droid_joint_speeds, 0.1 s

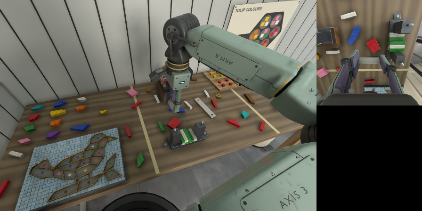R joints 91 109 -71 115 -65 97 -60, 582 -193 118, 1 0 -100, -100 2 -1, 49. Torso joints 614. Base. Camera 233 -24 486, 67 -21 -71, -30 -95 0

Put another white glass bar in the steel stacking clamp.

[0.62, -0.13, 0.31, 0.33, 0.11, 0.17, -0.22, 0.64, 0.000, 0.000, 0.000, 0.00]
